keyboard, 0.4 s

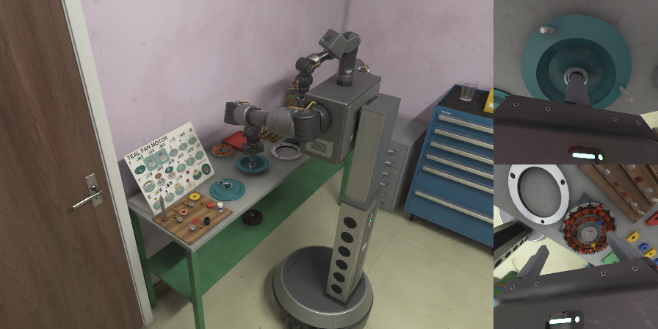R 309 937 1938, 0 100 0, -18 0 98, 110. L 30 1100 1686, 0 100 0, 96 0 27, 0. Base. Camera 1121, 0 55 84, 100 0 0

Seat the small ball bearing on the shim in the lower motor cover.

L> a4 r53 s4
